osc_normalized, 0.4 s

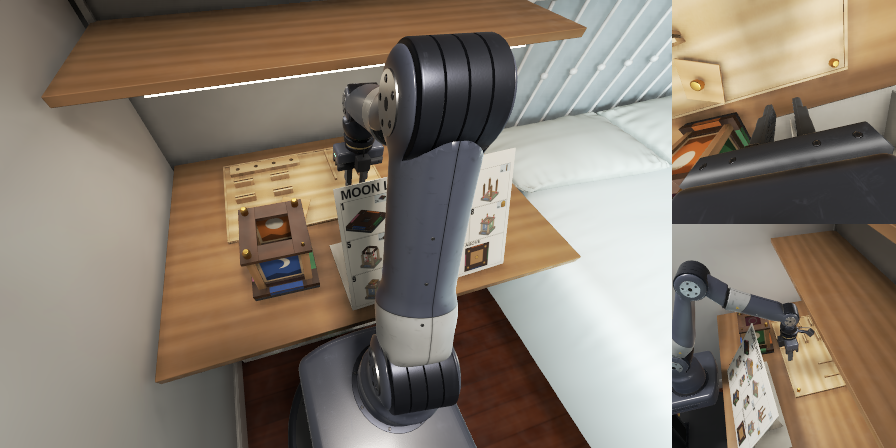R 506 -63 132, 0 1 -100, 0 -100 -1, 27. Base. Camera 12 133 655, 58 -17 -80, -28 -96 0

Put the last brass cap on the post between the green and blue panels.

[0.108, -0.472, -0.262, 0.001, -0.004, -0.007, 0.51, 0.000, 0.000, 0.000]
